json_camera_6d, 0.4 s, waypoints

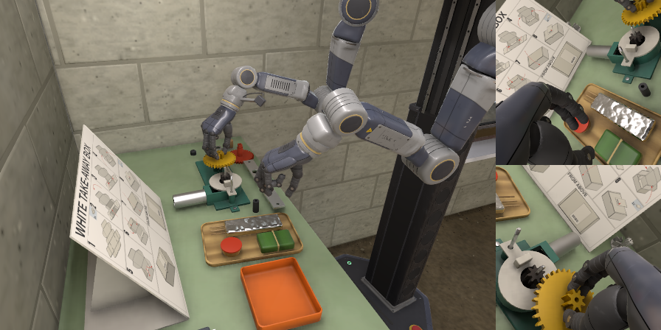R -87 -37 1031, -1 86 51, -74 34 -58, 20, tips 15 28 124, 24 63 126, 6 63 126, -10 40 59, -21 39 54. L 71 57 766, -1 86 51, 97 14 -22, 28, tips 15 -25 124, 24 -68 126, 7 -68 125, -10 -40 66, -22 -40 59. Base. Camera 601, 1 -86 -51
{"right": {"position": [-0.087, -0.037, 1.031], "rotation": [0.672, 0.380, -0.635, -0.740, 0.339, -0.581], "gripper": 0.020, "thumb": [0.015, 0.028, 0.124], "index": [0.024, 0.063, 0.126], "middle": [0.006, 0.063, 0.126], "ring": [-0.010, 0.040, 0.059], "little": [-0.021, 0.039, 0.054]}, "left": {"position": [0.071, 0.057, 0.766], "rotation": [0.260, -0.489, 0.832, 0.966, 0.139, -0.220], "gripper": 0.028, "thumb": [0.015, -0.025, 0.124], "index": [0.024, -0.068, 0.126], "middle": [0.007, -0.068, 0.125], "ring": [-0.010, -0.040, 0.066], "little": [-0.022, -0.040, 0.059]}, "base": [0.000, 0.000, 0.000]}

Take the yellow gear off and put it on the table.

{"right": {"position": [-0.119, -0.090, 1.019], "rotation": [0.672, 0.380, -0.635, -0.740, 0.340, -0.580], "gripper": 0.006, "thumb": [0.017, 0.043, 0.121], "index": [0.023, 0.055, 0.124], "middle": [0.006, 0.057, 0.123], "ring": [-0.010, 0.041, 0.057], "little": [-0.021, 0.040, 0.051]}, "left": {"position": [0.071, 0.056, 0.767], "rotation": [0.255, -0.490, 0.834, 0.967, 0.139, -0.214], "gripper": 0.027, "thumb": [0.014, -0.026, 0.124], "index": [0.024, -0.068, 0.126], "middle": [0.007, -0.068, 0.125], "ring": [-0.010, -0.040, 0.066], "little": [-0.021, -0.040, 0.060]}, "base": [0.000, 0.000, 0.001]}
